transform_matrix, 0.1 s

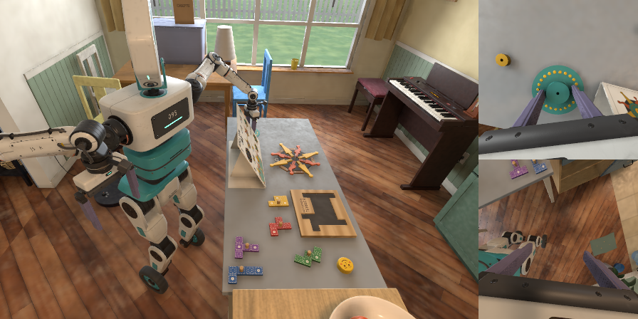R 240 -370 320, 0 0 -100, 0 -100 0, 128. L 169 664 18, 0 0 -100, 81 -59 0, 68. Base. Camera 779 -637 917, -36 69 -62, 87 49 3
right matrix: 1.000 0.000 0.000 0.240 0.000 -1.000 0.000 -0.370 0.000 0.000 -1.000 0.320; gripper: 0.128
left matrix: 0.592 0.806 0.001 0.169 0.806 -0.592 0.004 0.664 0.004 -0.002 -1.000 0.018; gripper: 0.068
base: 0.000 0.000 0.000

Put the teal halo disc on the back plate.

right matrix: 1.000 0.000 0.000 0.239 0.000 -1.000 0.000 -0.370 0.000 0.000 -1.000 0.320
left matrix: 0.591 0.807 0.000 0.169 0.807 -0.591 0.004 0.665 0.004 -0.002 -1.000 0.018; gripper: 0.028
